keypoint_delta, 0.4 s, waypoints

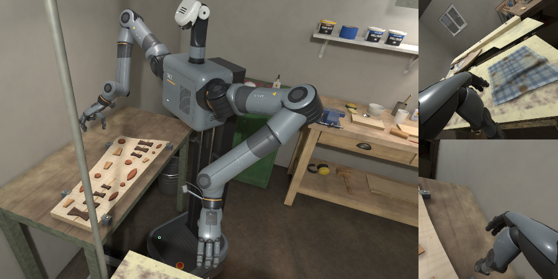R -500 714 1126, 0 100 0, -96 0 -28, 70, tips 17 4 124, 28 90 125, 6 90 125, -13 40 67. L 59 741 516, 0 100 0, -4 0 100, 96, tips 17 13 122, 29 -106 123, 6 -107 125, -18 -107 121. Base. Camera 1725, 6 54 84, 99 -11 0

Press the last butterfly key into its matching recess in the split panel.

R489475589509500482494501517t500500500i500500500m500500500r500500500 L500500500 B500500500
